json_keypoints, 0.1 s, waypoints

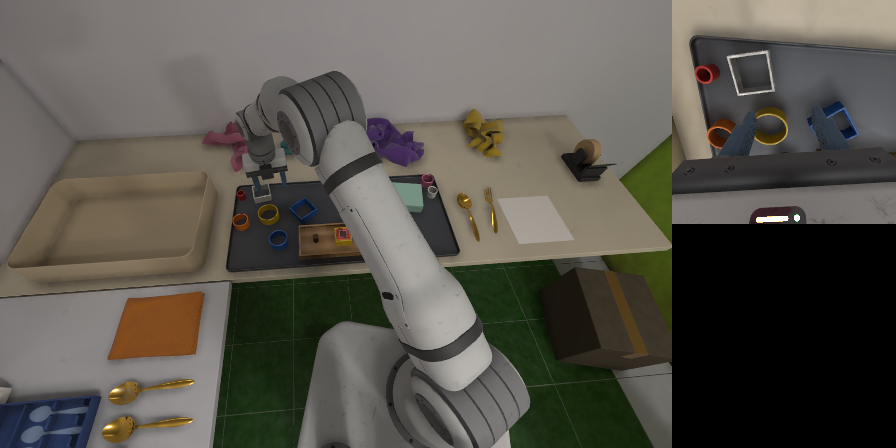R 535 453 888, 0 0 -100, 40 -91 0, 63. Camera -7 163 1559, 55 10 -83, 18 -98 0
{"arm": {"points": [535.2, 453.7, 1007.7, 518.7, 491.1, 887.5, 552.2, 415.2, 887.9]}}

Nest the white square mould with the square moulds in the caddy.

{"arm": {"points": [553.7, 492.7, 996.4, 539.1, 531.9, 876.5, 568.7, 454.3, 876.3]}}
